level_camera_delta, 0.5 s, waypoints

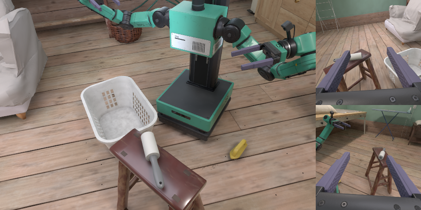R -247 330 1019, 55 16 -82, -83 3 -55, 80. L 254 415 640, -98 14 -11, -11 3 99, 80. Camera 1217, -5 69 72, 100 7 0

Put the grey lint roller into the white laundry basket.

R525514470489491499500 L500500500
